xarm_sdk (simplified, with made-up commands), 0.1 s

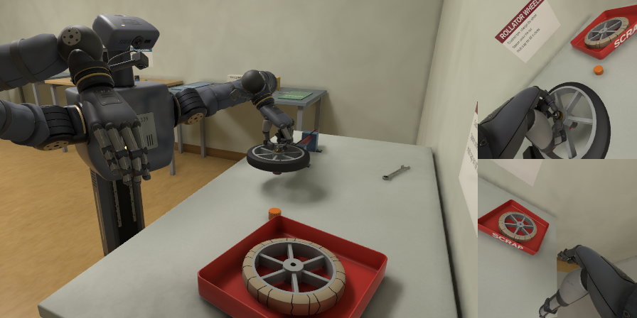R 530 -210 222, 0 0 -100, 100 0 0, 96, tips 15 -12 123, 21 106 124, 4 106 125, -13 107 122, -28 104 102. L 436 290 114, 5 0 -100, -100 -8 -5, 9, tips 17 -30 107, 17 -65 108, 7 -44 74, -10 -41 66, -22 -39 59. Base. Camera 1069 -427 434, -70 62 -35, 66 75 0
right.set_servo_cartesian([529.9, -209.7, 222.1, 180.0, 0.0, 90.0])
right.set_gripper_position(850)
right.move_thumb(15.0, -12.1, 123.1)
right.move_index(21.1, 105.7, 124.2)
right.move_middle(4.0, 106.4, 125.3)
right.move_ring(-12.5, 106.7, 121.6)
right.move_little(-28.2, 104.4, 102.2)
left.set_servo_cartesian([436.1, 290.3, 114.1, -177.3, -0.1, -85.3])
left.set_gripper_position(81)
left.move_thumb(17.3, -29.9, 106.6)
left.move_index(17.4, -64.7, 108.2)
left.move_middle(6.5, -43.6, 74.3)
left.move_ring(-10.0, -40.7, 65.8)
left.move_little(-21.7, -39.2, 59.4)
base.move(0.0, 0.0, 0.0)

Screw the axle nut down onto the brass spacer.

right.set_servo_cartesian([530.1, -209.6, 221.9, 180.0, 0.0, 90.0])
right.move_thumb(14.9, -12.0, 123.1)
right.move_index(21.1, 105.6, 124.2)
right.move_ring(-12.6, 106.7, 121.6)
right.move_little(-28.2, 104.3, 102.2)
left.set_servo_cartesian([436.9, 291.4, 114.0, -177.3, 0.0, -59.1])
left.set_gripper_position(76)
left.move_thumb(17.4, -30.0, 106.5)
left.move_index(17.2, -63.9, 108.0)
left.move_middle(6.5, -43.8, 73.7)
left.move_ring(-10.0, -40.9, 65.7)
left.move_little(-21.4, -39.3, 59.4)
